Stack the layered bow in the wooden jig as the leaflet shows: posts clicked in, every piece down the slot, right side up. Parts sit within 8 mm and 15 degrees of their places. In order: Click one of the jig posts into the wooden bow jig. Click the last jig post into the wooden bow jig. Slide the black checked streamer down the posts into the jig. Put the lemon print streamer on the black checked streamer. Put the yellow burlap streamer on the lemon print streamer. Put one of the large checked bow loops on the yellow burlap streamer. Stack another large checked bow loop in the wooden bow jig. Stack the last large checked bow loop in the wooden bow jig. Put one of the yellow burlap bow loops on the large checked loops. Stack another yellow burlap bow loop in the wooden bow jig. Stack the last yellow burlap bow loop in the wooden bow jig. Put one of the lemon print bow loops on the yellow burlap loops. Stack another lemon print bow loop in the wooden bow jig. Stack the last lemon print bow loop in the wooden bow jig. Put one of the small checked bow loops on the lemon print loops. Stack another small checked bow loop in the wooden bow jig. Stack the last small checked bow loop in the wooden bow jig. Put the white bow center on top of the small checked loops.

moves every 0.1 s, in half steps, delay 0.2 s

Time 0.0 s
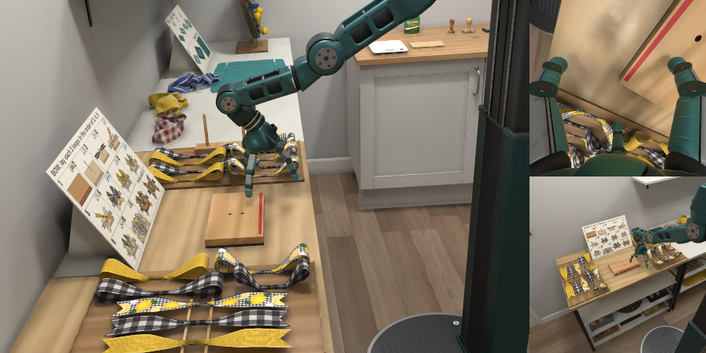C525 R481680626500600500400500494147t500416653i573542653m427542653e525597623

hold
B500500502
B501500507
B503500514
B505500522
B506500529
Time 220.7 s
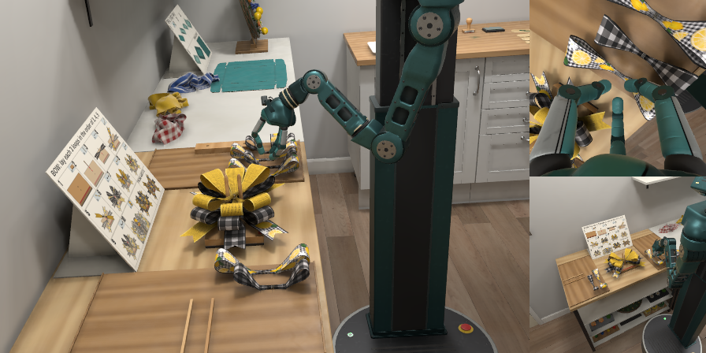C525 R486674658469595501595531499023t500480652i517510653m483510652e568664635

Re520466489
Re522464489
Re520462491
Re518462491
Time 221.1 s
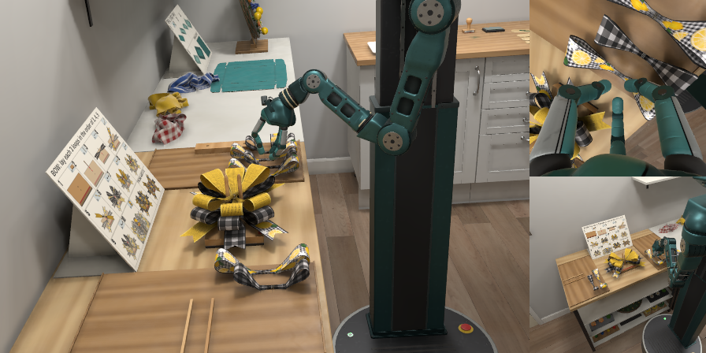C525 R486674658470595501595531499023t500480652i517510653m483510652e572658633

Re517462493
Re515462492
Re515462494
Re513462494
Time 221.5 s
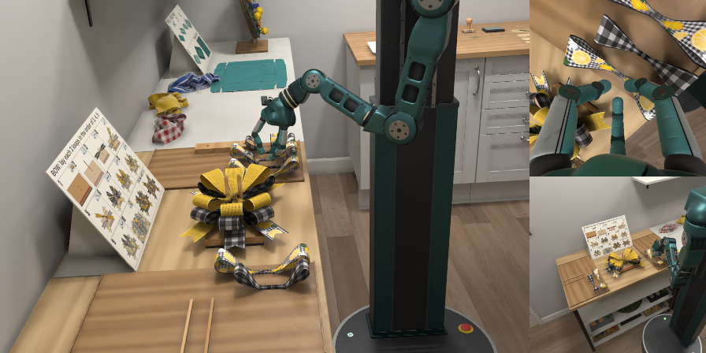C525 R486674658469595500595531499023t500480652i517510653m483510652e575650632

Re511460494
Re511460496
Re509466495
R500500500e507472497
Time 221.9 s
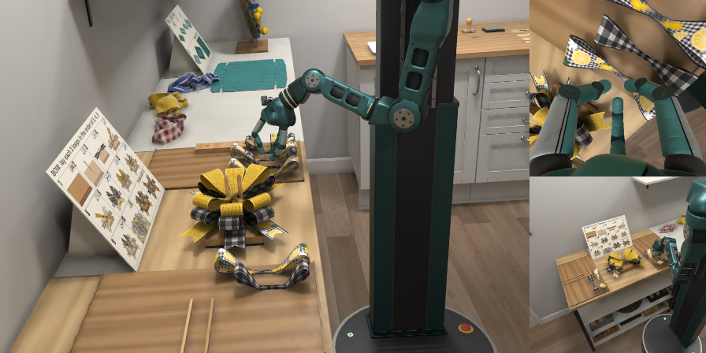C525 R486674658469595500595531499023t500480652i517510653m483510652e578642630

R500498500e504478499
Re502482498
hold
hold
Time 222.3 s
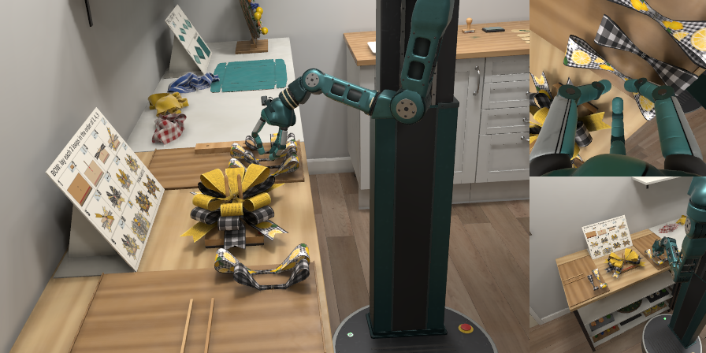C525 R486674658469595501595531499023t500480652i517510653m483510652e579635630

hold
hold
hold
R500510500
R500526500
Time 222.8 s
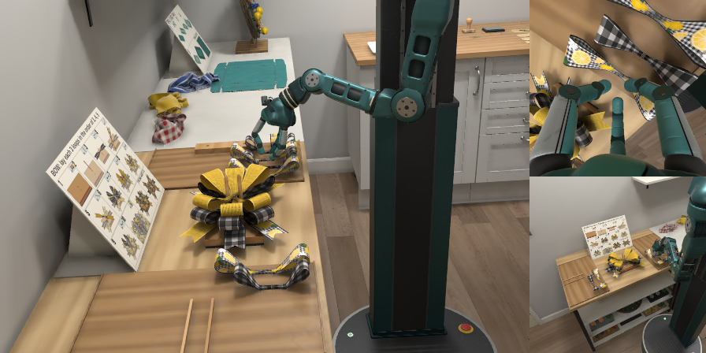C525 R486674658469595501595531499023t500480652i517510653m483510652e579634630

R500546500500498500500
R500558500
R500552500
R500536500t500503500i497498499m502499500
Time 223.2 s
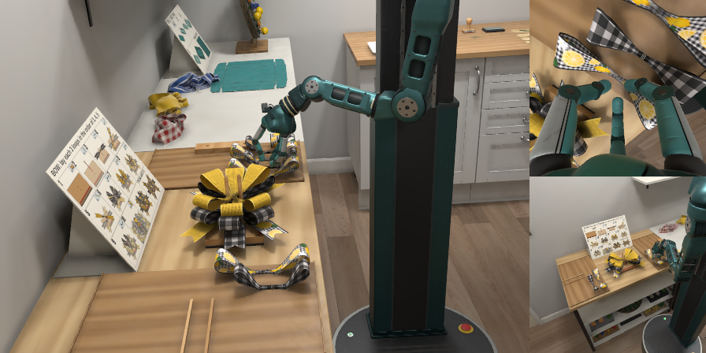C525 R486681658470595500595530500023t500480652i517510653m483510652e580634630

R500522500t500505500i495497499m504498500
R500512500i495497500
Rt500505500i496498500m504497500
Rt500505500i496498500m504497500
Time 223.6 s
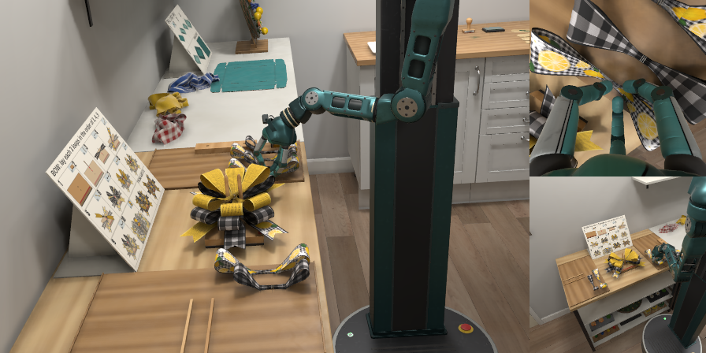C525 R486689658469595500595531500017t500483652i514508652m485509653e580634630

Rt500505500i495497500m504497500
Rt500505500m505497500
Rt500505500i495497500m505497500
Rt500505500i499500499m501499499
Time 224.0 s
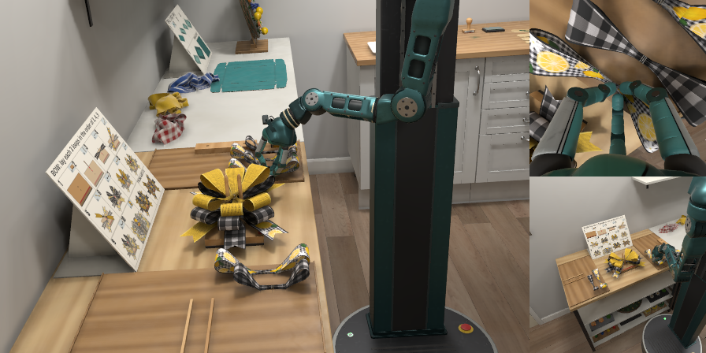C525 R485689658469595500595531500007t500489652i510506653m489507653e580634630

Rt500501500i497498498m503498498
Rt500504497i490494494m510494494
Rt500510493i481489488m519489488
Rt500517488i473484480m527484480
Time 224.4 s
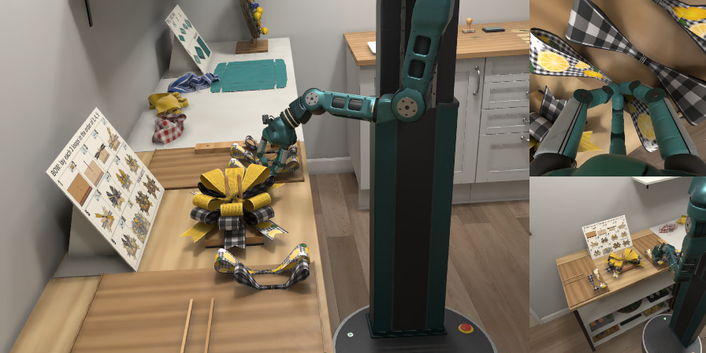C525 R485689658469595500595531500004t500493652i510506653m489506653e580634630

R500498498t500516489i471483478m529483478
R500492500t500512492
R500480500
R500466500
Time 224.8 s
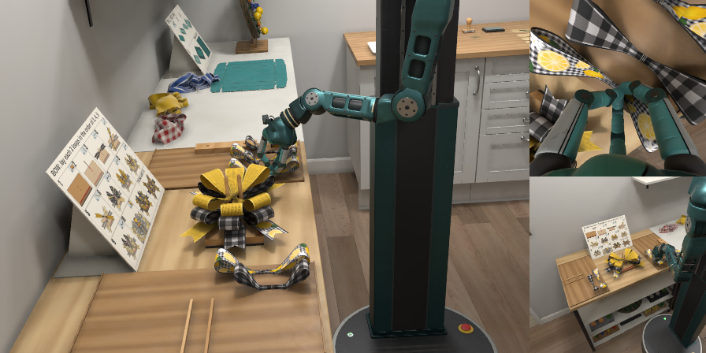C525 R486688658469595500595531500001t500502647i510506653m489506653e580634630

R500458500
R500456500
R498456500
R498456500
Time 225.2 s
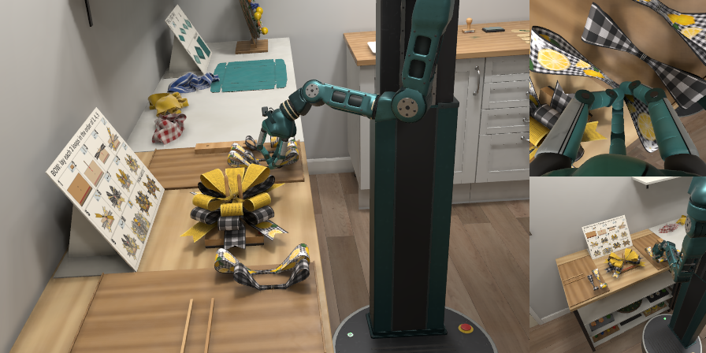C525 R486681658469595500595531500001t500502647i510506654m489506653e580634629

R498458500500498500500
R498460500
R496466497500496500500
R493470491498492498500
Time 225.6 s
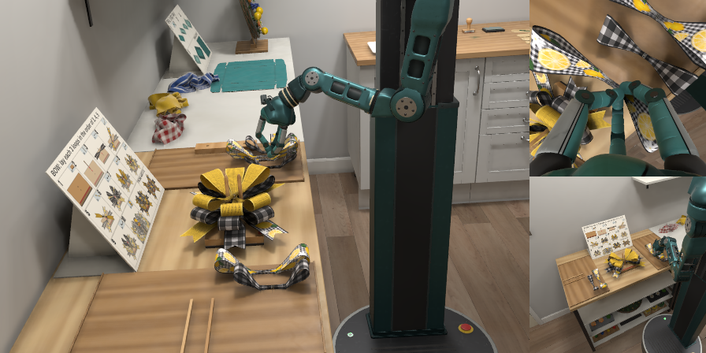C525 R485672658469595500595531500001t500502647i510506654m489506653e579634630

R488476484499488496500
R481482479499484494500
R478490474499478494500
R477494468499474494500
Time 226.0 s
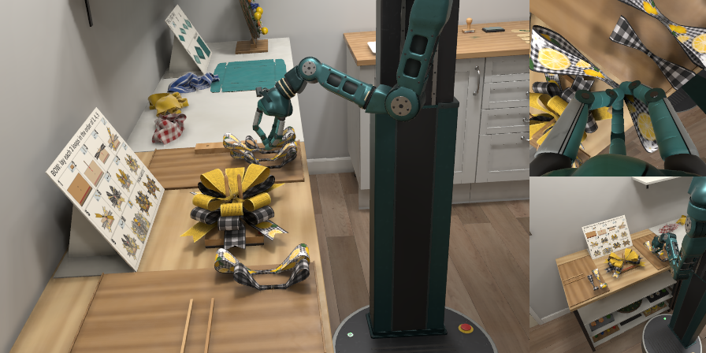C525 R484666655471596498595529506001t500502647i510506654m489506653e576633631

R475494464499472494500
R474494461499470494500
R474492461499468494500
R476490460499468494500
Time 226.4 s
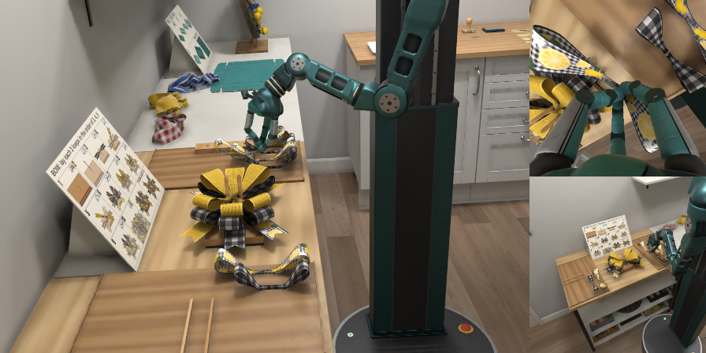C525 R478665648477597492594525524001t500502647i510506654m489506653e569632633

R476488460499468496500
R478486458498468498500
R478484458498466498500
R479482456498466498500
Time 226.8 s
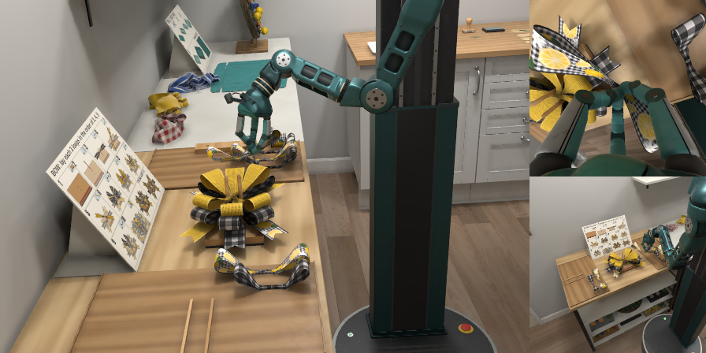C525 R473663639483598487586521546001t500502647i510506654m489506653e560629635

R481480456498466498500
R482478457498466500500
R482476457498464502500
R484476457498464502500
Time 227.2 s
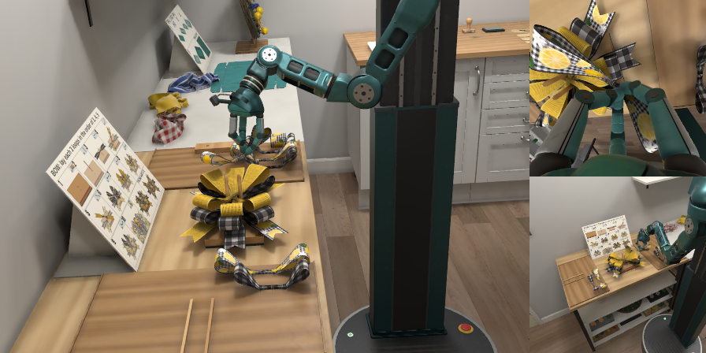C525 R469659630488598483572520566001t500502647i510506654m489506653e551625635

R486474457498464502500
R487472455498466502500
R489468456495466503500
R491468456495464503500
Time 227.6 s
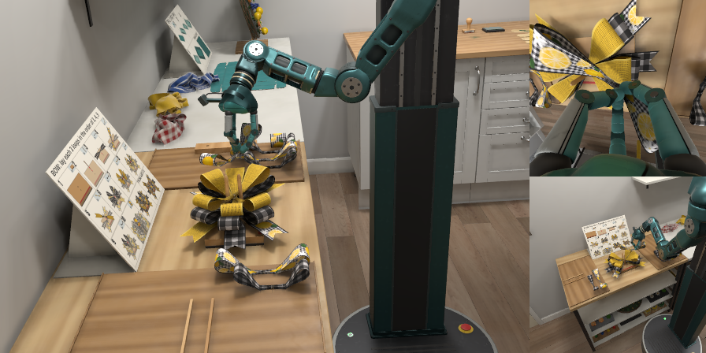C525 R466654621492597479552522582001t500502647i510506654m489506653e543620635

R491468456495464503500
R493468454495464503500
R495476457495464505500
R496492459493466505500
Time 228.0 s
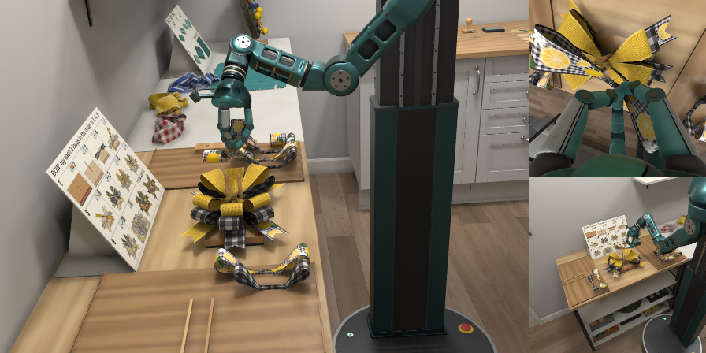C525 R464647611495597475529526592001t500502647i510506654m489506653e536614633

R498514463493472505500
R498534471495478503500
R499540482497486504500
R499534492498494502500
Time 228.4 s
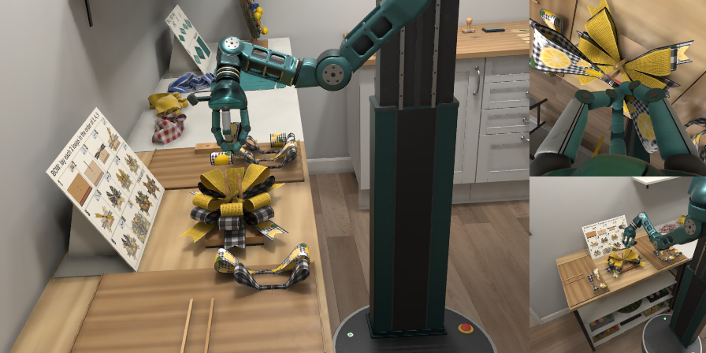C525 R463647603498595470506530595001t500502647i510506654m489506653e530610631

R500522498
hold
R502502500500500500500
hold
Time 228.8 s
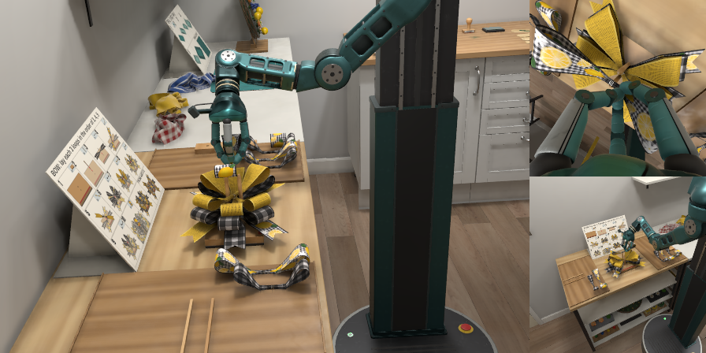C525 R463653601499595469501531595001t500502647i510506654m489506653e530609630

R500500500
hold
R500502500500500502500
R502508500495498503500
R502514500493498503500
R502520500495498503500
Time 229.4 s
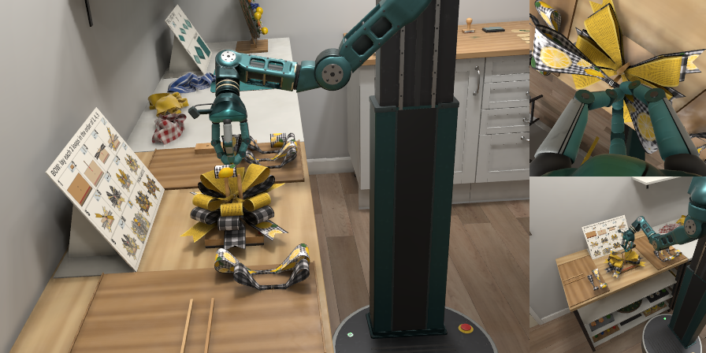C525 R463653601499595469501531595001t500502647i510506654m489506653e530609630

R500530500
R500542500
R500544500
R500542500
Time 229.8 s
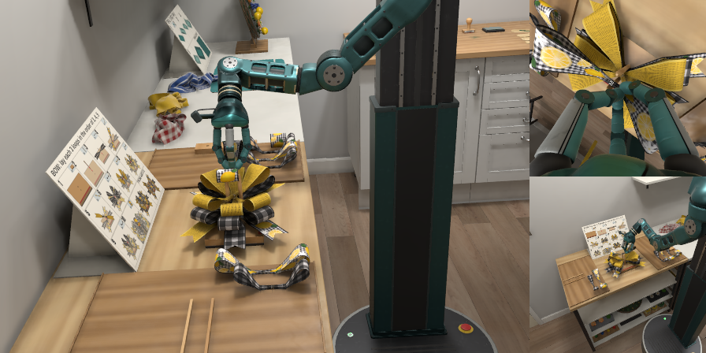C525 R463658601497594466499534594001t500502647i510506654m489506653e531610630

R500536500
R500528500
R500518500
R500510500
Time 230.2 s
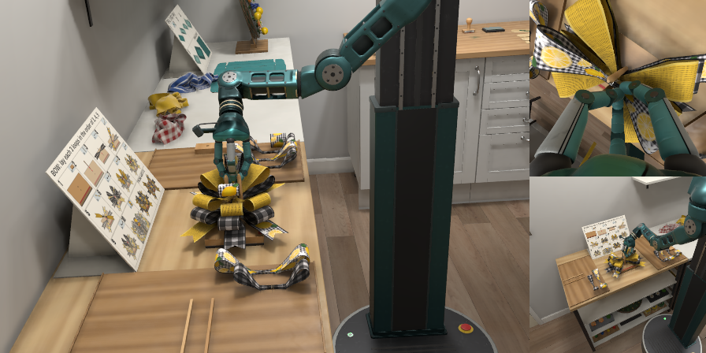C525 R463667601497594466499534594001t500502647i510506654m490506653e530609631

R500506500
hold
hold
hold
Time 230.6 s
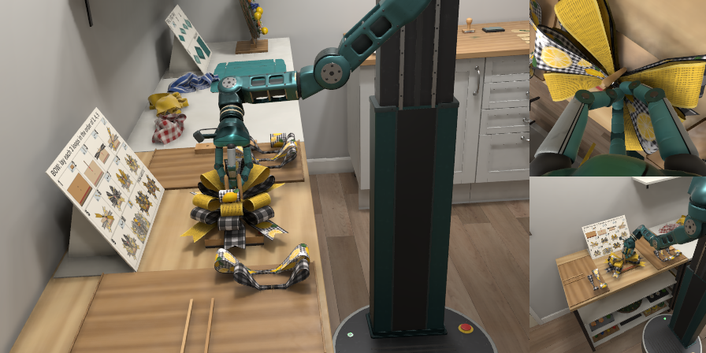C525 R463670601497594466499534594001t500502647i510506654m490506653e529609631

Rt500506495i474485480m526485481
Rt500496500i485492489m514492490
Rt500484505i500500497m500500498
Rt500481506i505503499m495503499
Ri506504500m494504500
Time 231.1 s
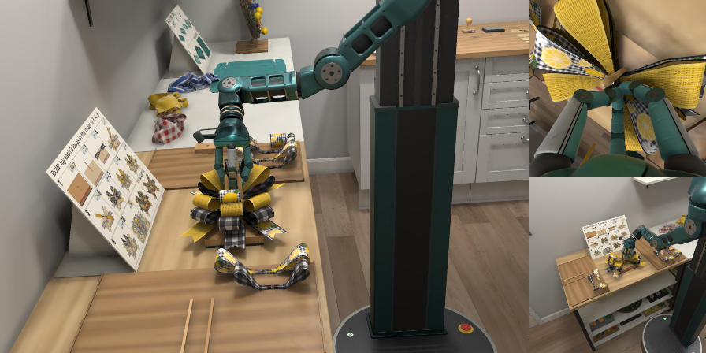C525 R463670601497594466499534594000t500500647i511506653m489506653e529609631

hold
Rm497502501
Ri501500500
Rm501500500
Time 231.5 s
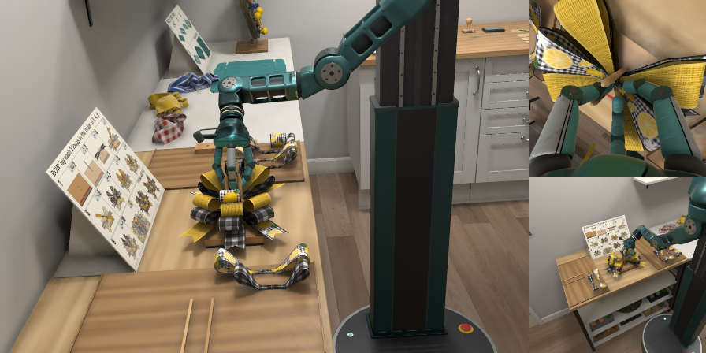C525 R463670601497594466499534594020t500482652i516509653m484509653e529609631

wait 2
R501488504
R501472508
R498450514
R496432515501496504500
R485422508509488518500
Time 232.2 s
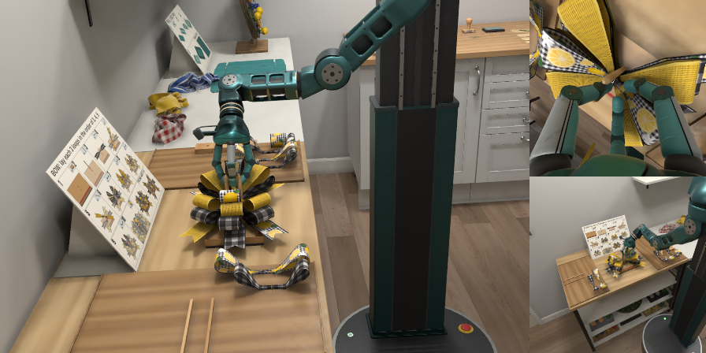C525 R463667601497594466499534594020t500482653i516509653m484509653e530609631

R470428495517482531500
R457462477523472544500
R449500464528462551500t500498500i501501500m498501500
R450520456532456554500
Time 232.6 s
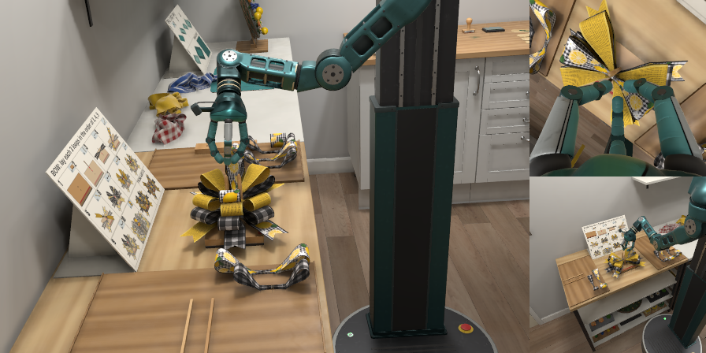C525 R460652603487595471488527595020t500482653i516509653m484509653e530610630

R453520452532454556500t500498500
R461514449530452553500
R468508448530450551500
R472502443531448549500
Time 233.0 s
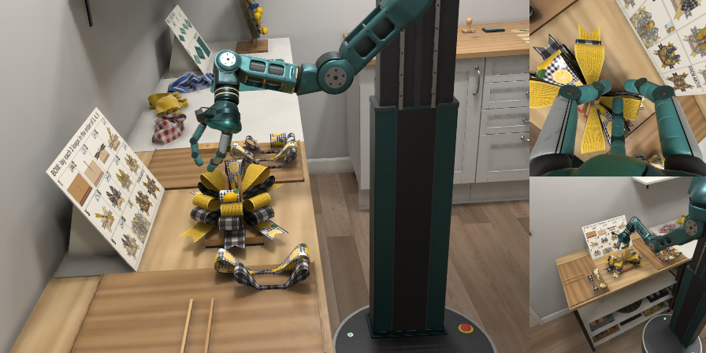C525 R448654595458589483455495589023t500480653i517510653m483510653e530610622

R477502438531446545500
R484500435532444543500
R492500432532444543500
R501500431532442541500
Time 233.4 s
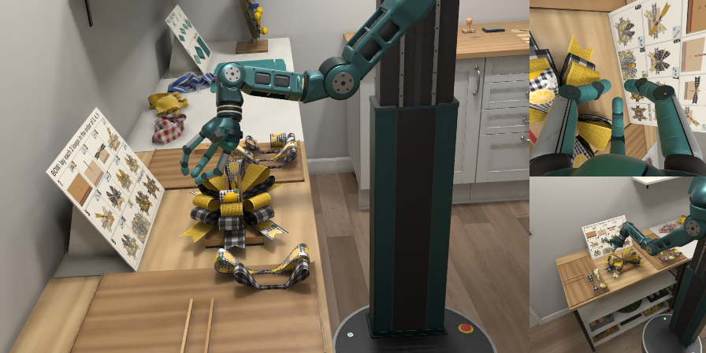C525 R441654583435573481434457562024t500480653i518510653m482510653e532611615

R507500428533440537500
R513500429533440536500
R519502428533440534500
R525506429533440534500
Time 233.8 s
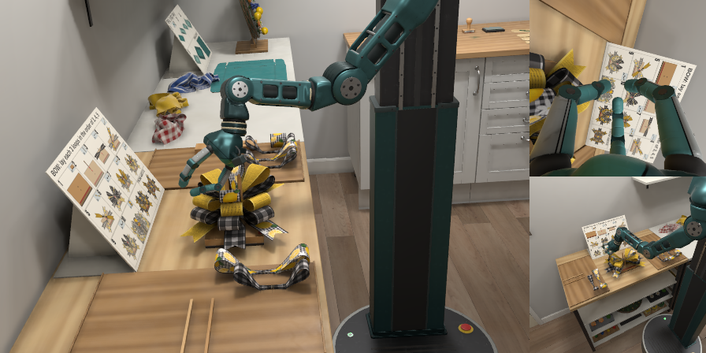C525 R441654568426558466434427518024t500480653i518510653m482510653e535612609

R531510430534438532500
R539514433536438530500
R542514438536438528500
R545518442538438526500
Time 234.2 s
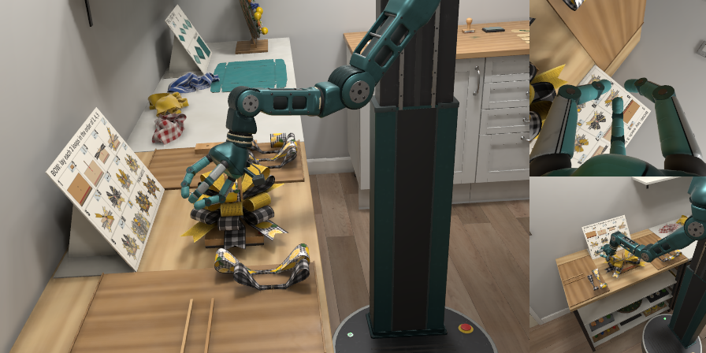C525 R446655552433551447456414473024t500480653i518510653m482510653e538613603

R547520447539438524500
R550524453539438524500
R551526459539438524500
R552526466541438523500
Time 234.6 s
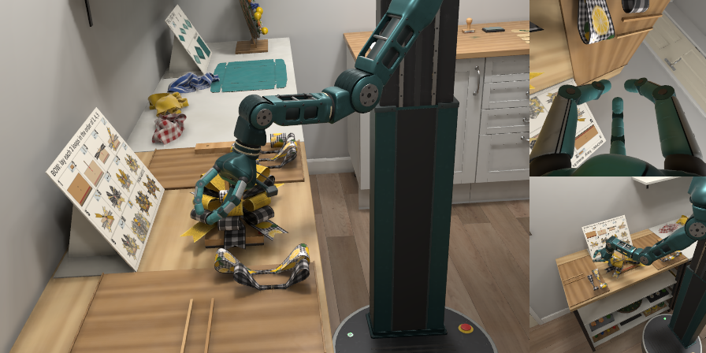C525 R456659539450556434494422438024t500480653i518510653m482510653e542614598

R551526470543440521500
R550528477543440521500
R547528483543440521500
R544526489546442519500
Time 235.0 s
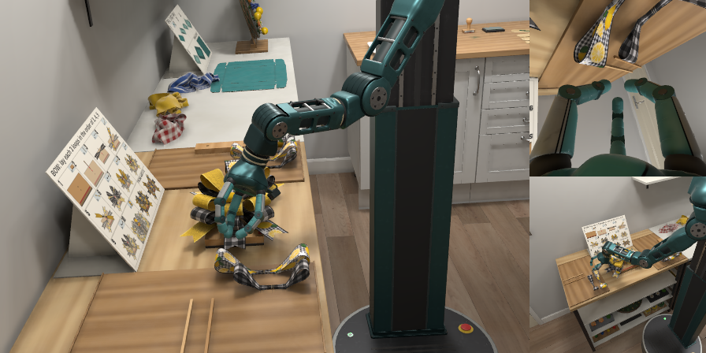C525 R467665532470570435538446425024t500480653i518510653m482510653e546615593

R541524494548442520500
R536520500548442520500
R534518505550444520500
R529512507550446520500
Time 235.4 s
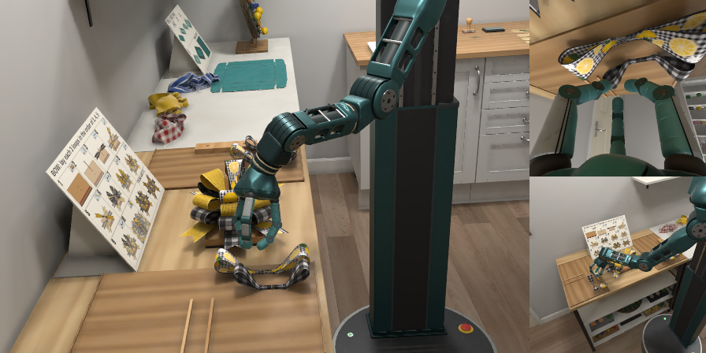C525 R477671529484586451575478437024t500480653i518510653m482510653e550616589

R525510508550446520500
R519504509550450520500
R515500510546456517500
R509498507532470513500
